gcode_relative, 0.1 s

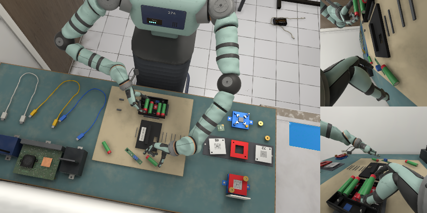R 400 -30 56, 5 79 -61, 100 -1 7, 39, tips 12 3 105, 13 73 105, 5 37 53. L 647 51 56, 65 -38 -66, 50 86 0, 51, tips 13 4 105, 12 -83 105, 6 -36 62. Base. Camera 842 96 1200, -36 -4 -93, -17 99 2

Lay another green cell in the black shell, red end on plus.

T1 G91 G1 X0.5 Y-0.1 Z-2.2 A0.0 B0.0 C0.0 S24.4
T2 G91 G1 X0.1 Y-0.3 Z-4.1 A0.0 B0.0 C0.0 S50.7
